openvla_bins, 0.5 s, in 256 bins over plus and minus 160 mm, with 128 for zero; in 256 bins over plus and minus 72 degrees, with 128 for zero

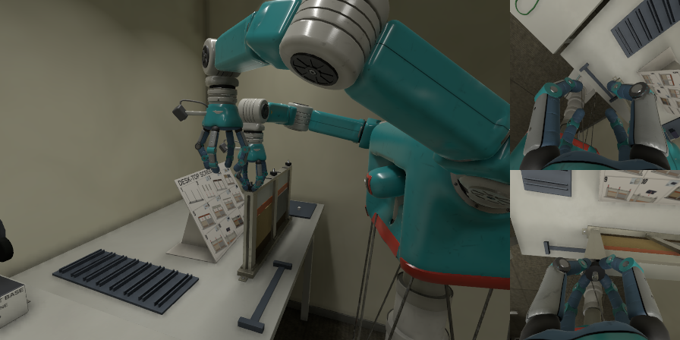R -11 46 799, -4 98 20, 86 -7 50, 21, tips 0 -17 122, 17 0 122, 0 18 122, -17 0 122. L -70 -11 585, -3 98 19, -96 -8 27, 50, tips 0 32 123, 32 0 123, 0 -32 123, -32 0 123. Base. Camera 477, 3 -98 -19

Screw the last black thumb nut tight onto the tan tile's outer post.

128 128 128 124 230 149 13 128 128 128 128 128 128 128 128 128 128 128 128 128 128 128 128 128 128 101 128 128 128 128 128 128 128 128 128 128 128 128 128 128 128
